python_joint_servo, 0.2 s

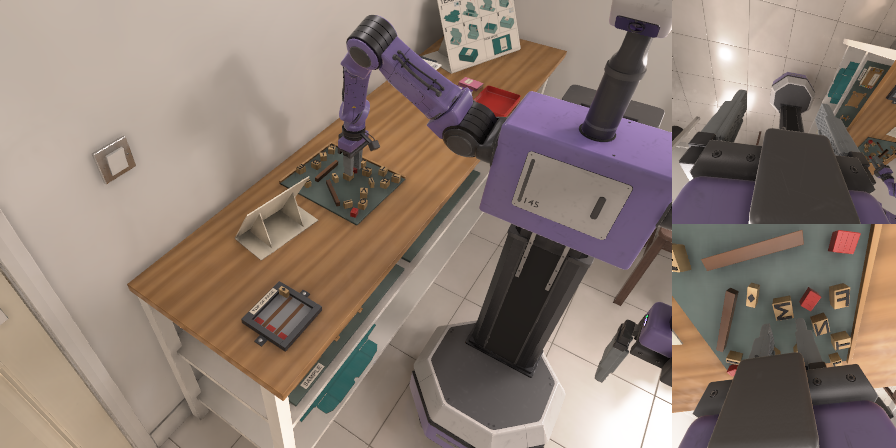R joints 164 51 -99 112 61 -35 -42, -23 -614 60, 0 0 -100, -100 6 0, 31. L joints 146 8 26 56 19 -117 56, 573 190 469, 0 0 -100, 0 -100 0, 94. Torso joints 779. Base. Camera 1018 36 1033, -58 -40 -71, -57 82 0
right.servo_j([2.856, 0.883, -1.725, 1.958, 1.065, -0.606, -0.733])
right.gripper.move(0.031)
left.servo_j([2.551, 0.141, 0.453, 0.973, 0.328, -2.043, 0.969])
left.gripper.move(0.094)
torso.move(0.779)
base.move(0.000, 0.000, 0.000)

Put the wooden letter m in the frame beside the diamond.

right.servo_j([2.853, 0.889, -1.725, 1.954, 1.072, -0.601, -0.743])
left.servo_j([2.551, 0.140, 0.453, 0.972, 0.328, -2.044, 0.970])
